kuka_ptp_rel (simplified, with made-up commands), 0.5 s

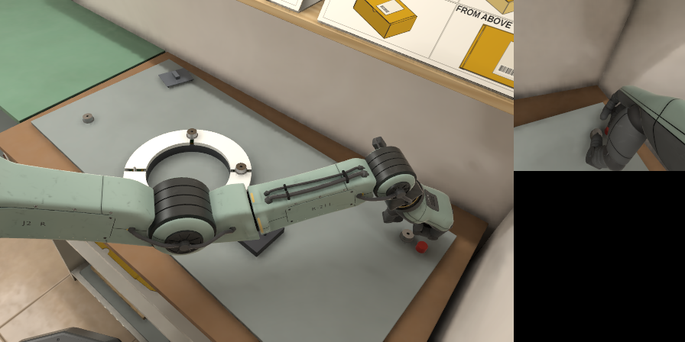R joints 35 62 42 2 -65 19, 802 -453 819, 17 16 -97, 65 -76 -1, 20, tips 23 29 129, 23 84 131, 8 52 89, -13 48 80. Torso joints 442. Base. Camera 168 -549 1510, 53 45 -72, 68 -73 5

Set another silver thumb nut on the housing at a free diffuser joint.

PTP_REL {A1 0.42, A2 1.32, A3 -5.72, A4 0.42, A5 4.39, A6 -0.67}
GRIP(19.4)
